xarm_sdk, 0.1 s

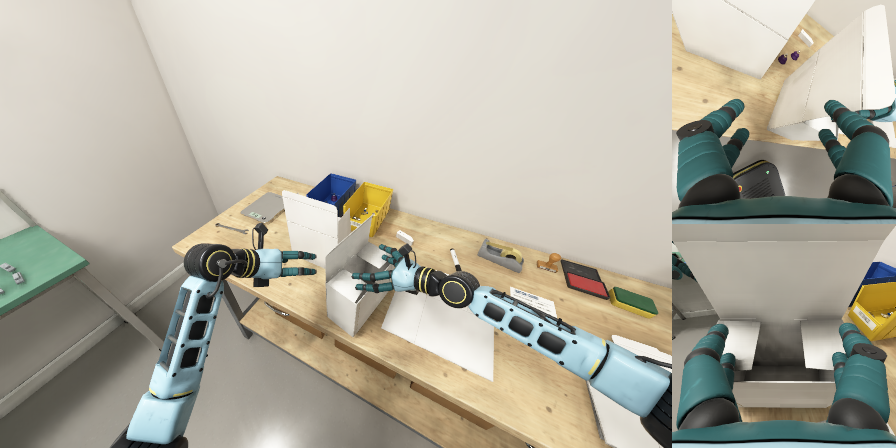R 554 -101 221, 59 72 -38, 77 -63 0, 112, tips 19 -66 131, 19 66 131, -19 66 131, -19 -67 131. L 529 100 254, 50 -58 -64, -32 -81 49, 83, tips 19 50 131, 19 -49 131, -19 -49 131, -19 49 131. Base. Head 0 40. Camera 138 -1 723, 77 0 -64, 0 -100 0
right.set_servo_cartesian([553.8, -101.2, 220.7, 179.4, -67.9, 51.3])
right.set_gripper_position(850)
right.move_thumb(18.6, -66.1, 131.2)
right.move_index(18.6, 65.7, 131.2)
right.move_middle(-18.6, 65.7, 131.3)
right.move_ring(-18.6, -66.7, 131.2)
left.set_servo_cartesian([529.0, 99.8, 253.8, 142.8, -35.9, 2.8])
left.set_gripper_position(633)
left.move_thumb(18.6, 50.0, 131.1)
left.move_index(18.6, -49.4, 131.3)
left.move_middle(-18.6, -49.2, 131.1)
left.move_ring(-18.6, 49.5, 131.0)
base.move(0.0, 0.0, 0.0)
head.move(-0.1, 40.0)

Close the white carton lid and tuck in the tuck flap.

right.set_servo_cartesian([554.1, -100.5, 219.3, 179.6, -67.8, 51.2])
right.move_thumb(18.6, -66.9, 131.4)
right.move_index(18.6, 65.5, 131.3)
right.move_middle(-18.6, 65.2, 130.9)
right.move_ring(-18.6, -65.9, 131.7)
left.set_servo_cartesian([563.1, 91.2, 261.2, 137.7, -29.3, 10.5])
left.set_gripper_position(636)
left.move_thumb(18.5, 50.2, 131.0)
left.move_index(18.6, -49.7, 131.1)
left.move_middle(-18.6, -49.8, 131.0)
left.move_ring(-18.6, 50.2, 130.9)
